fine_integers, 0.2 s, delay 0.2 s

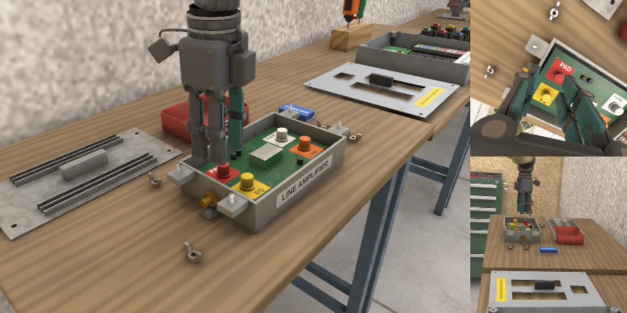R 718 -121 101, 1 0 -100, 3 -100 0, 36. Camera 466 253 352, 44 -73 -52, -86 -51 -1
71791,-12072,10144,31396,442,193,3586

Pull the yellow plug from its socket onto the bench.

67631,-12990,8816,31267,-3213,90,3588
